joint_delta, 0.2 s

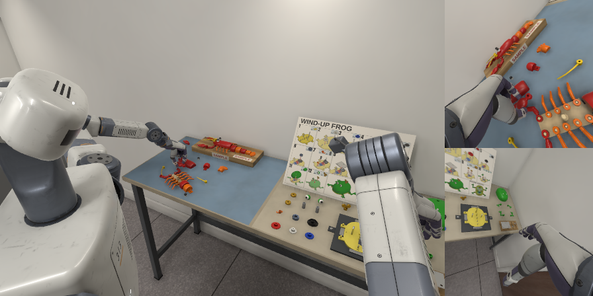R joints 94 31 -67 91 -118 94 -128, 633 -129 288, 0 0 -100, 100 0 0, 96, tips 15 -12 123, 21 106 124, 4 106 125, -13 107 122, -28 104 102. L joints 73 116 -97 98 89 -31 9, 315 687 39, 0 0 -100, -91 -42 0, 11, tips 15 -29 124, 15 -65 125, 6 -45 63, -10 -42 56, -22 -42 51. Torso joints 601. Base. Camera 228 -386 685, 24 85 -48, 96 -29 -3

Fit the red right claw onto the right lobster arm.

R500500500499500500500500 L579503448415703462173489t501490497i501509498m500500500r500500500l501501500 B500500500
